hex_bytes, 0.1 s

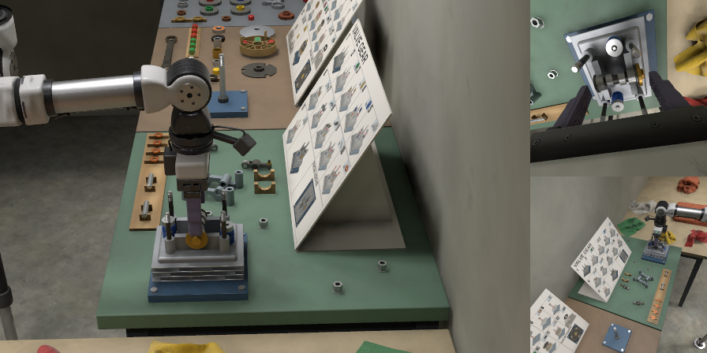R -118 771 1182, 0 100 0, 2 0 -100, 84. Base. Camera 890, -1 51 86, 100 1 0

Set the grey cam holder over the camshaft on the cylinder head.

80674576480080184B5E4800800800
